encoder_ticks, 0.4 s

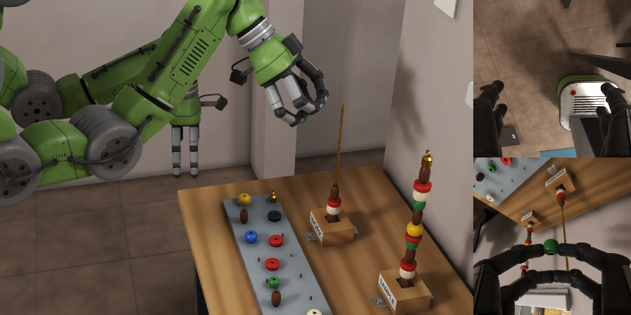R joints -33 12 57 68 90 139 75, 599 -33 263, 58 -29 -76, 44 90 -1, 13, tips 18 -15 130, 18 14 131, -18 7 128, -18 -4 127. L joints 14 -37 65 82 55 -142 129, 383 271 4, 0 0 -100, -5 -100 0, 126, tips 18 74 147, 18 -74 147, -18 -74 147, -18 74 147. Torso joints 605. Base. Camera 384 -1052 843, 7 84 -54, 100 -8 0
1677,2181,2696,2817,3076,3632,2896,13,18,-15,130,18,14,131,-18,7,128,-18,-4,127,2202,1628,2788,2980,2675,436,3513,126,18,74,147,18,-74,147,-18,-74,147,-18,74,147,605,0,0,2048

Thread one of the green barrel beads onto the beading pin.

1725,2313,2667,2720,3193,3556,2879,0,18,-6,125,18,0,123,-18,1,124,-18,2,124,2202,1641,2763,2994,2678,431,3517,126,18,74,147,18,-74,147,-18,-74,147,-18,74,147,608,0,0,2048
